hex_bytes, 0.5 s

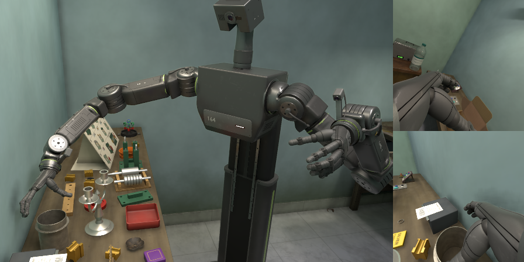R -414 553 833, 48 79 -38, -62 0 -78, 81, tips 13 -29 91, 17 107 92, 3 107 94, -10 107 91, -25 101 75. L 227 246 603, -95 31 -7, -8 -1 100, 81, tips 13 10 103, 18 -89 104, 3 -90 105, -11 -90 102, -24 -88 86. Base. Camera 689, 2 33 94, 100 -5 0

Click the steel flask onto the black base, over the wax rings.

6F980D96F7EF80381300080382B8287FE7928558017A58468017AB837803789863800800800800800800000800800800800800800800800800800800800800800800800800800
